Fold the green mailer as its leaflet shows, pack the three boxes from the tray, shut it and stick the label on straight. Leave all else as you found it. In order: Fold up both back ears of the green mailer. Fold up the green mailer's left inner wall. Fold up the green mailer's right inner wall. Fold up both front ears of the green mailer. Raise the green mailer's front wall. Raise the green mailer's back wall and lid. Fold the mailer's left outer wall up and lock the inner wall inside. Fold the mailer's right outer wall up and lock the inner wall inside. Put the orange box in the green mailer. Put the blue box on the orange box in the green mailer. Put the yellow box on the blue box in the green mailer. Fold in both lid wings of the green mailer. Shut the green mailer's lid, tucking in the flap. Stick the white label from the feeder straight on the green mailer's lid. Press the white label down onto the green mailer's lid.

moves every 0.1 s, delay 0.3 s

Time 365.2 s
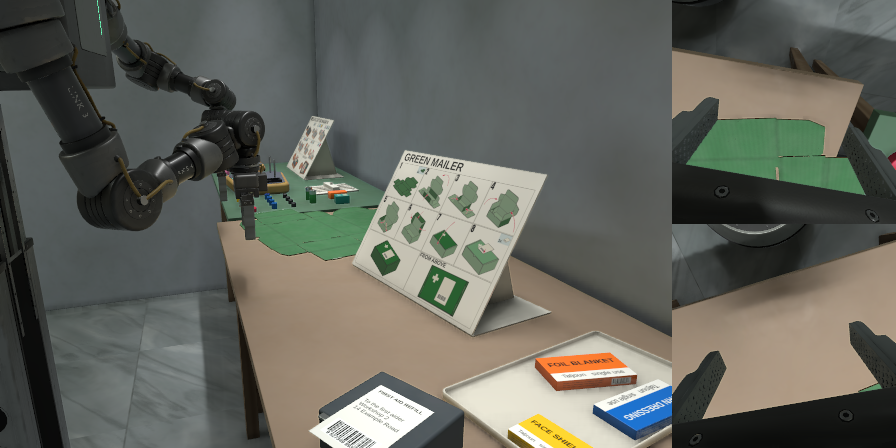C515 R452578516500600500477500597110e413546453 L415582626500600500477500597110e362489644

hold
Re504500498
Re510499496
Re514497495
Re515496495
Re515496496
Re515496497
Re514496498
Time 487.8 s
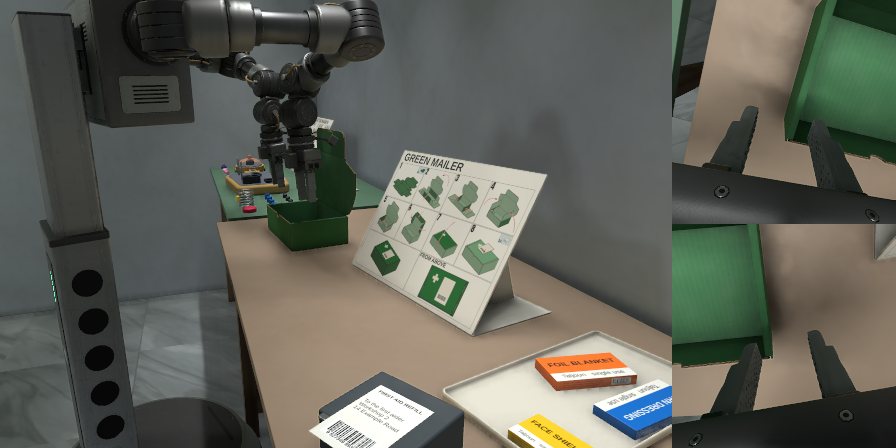C515 R479572567506599490558488419044e513473539 L451576637508600503542499409046e416482682

R495483468483474503500e485474526 L455495518499494502500
R497484471483475503507 L455497519499494503508
R500484473483475503500e483486524 L454498521499494503500
R502484475483474504507e481481526 L457498519499494503500
R505483477483474504500e481487524 L473498511
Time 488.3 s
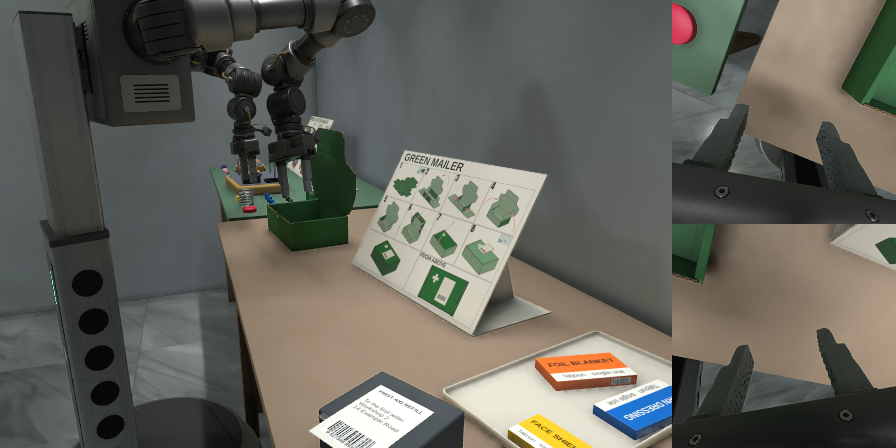C515 R475564550512593464588473461064e506461550 L427574648503600501552499414070e398480695

R507483479483475503507e482491523
R511484480483475503500e477487526
R515484482484475503507e475488525
R516483484484475503500
R515484488485477503500
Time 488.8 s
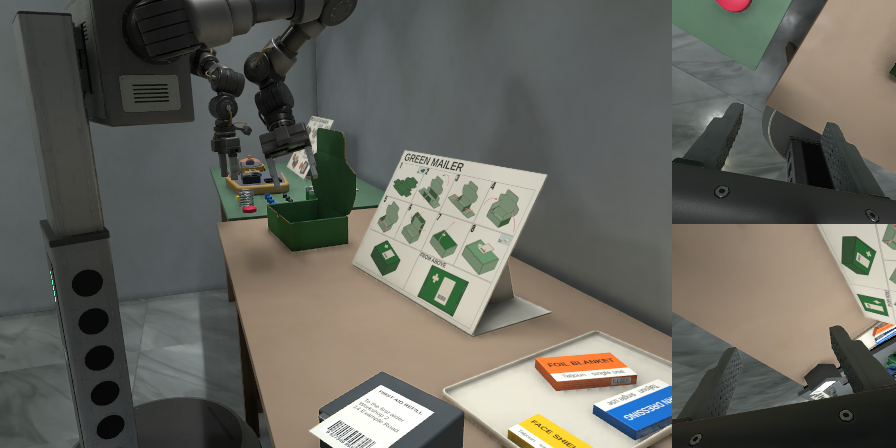C515 R479555538528580447596475515078e496453563 L415573653501600500556500417070e387480701

R510490493490485502500
hold
R501500499
hold
hold
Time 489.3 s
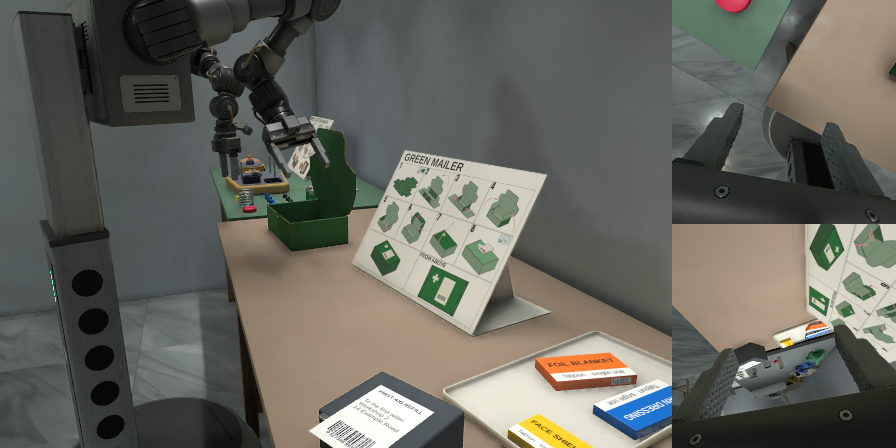C515 R485549533544570443586486549085e490452570 L415573653501600500556500417070e387480701

B500500504
B500500512
B500500522
B500500531
L498501501 B501500539
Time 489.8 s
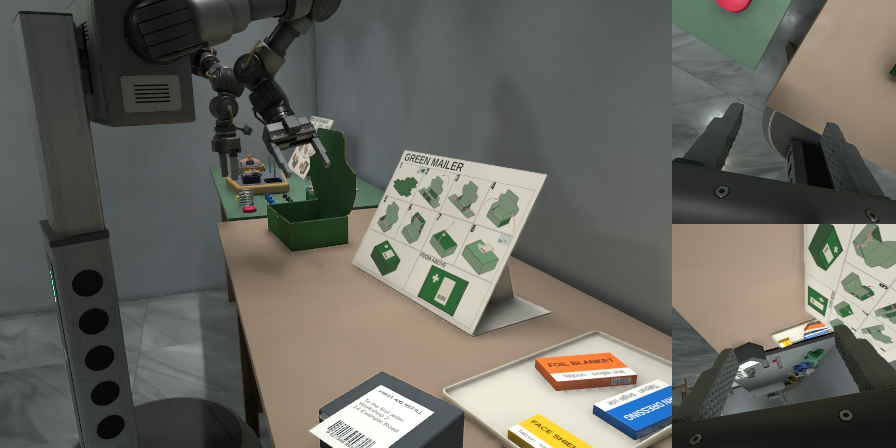C515 R485549534544570444586486550085e490452571 L414573653501600500557500418070e385480701

R499500501 B501500547
R500500501 L499500500 B500500554
R500500501 B500500560
B501500566
B501500572
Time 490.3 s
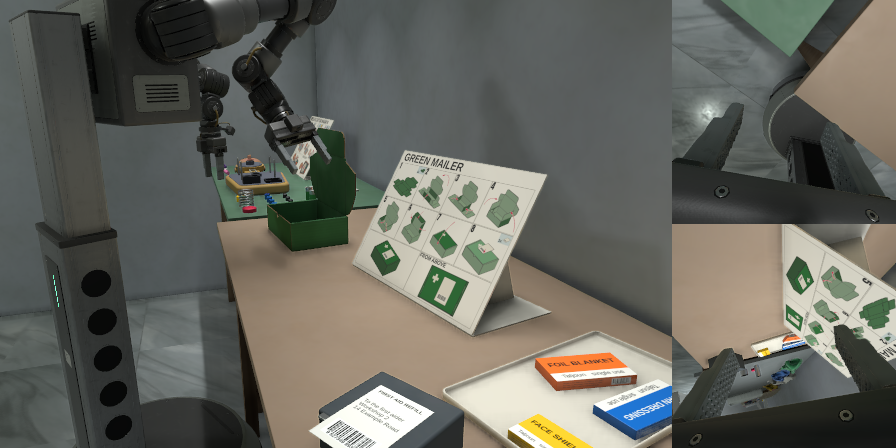C515 R486549552552570451577486562085e485452589 L397573659501600500569500428070e361480701

B501500576
L499500500 B501500579
B500500580
B500500581
B501500582
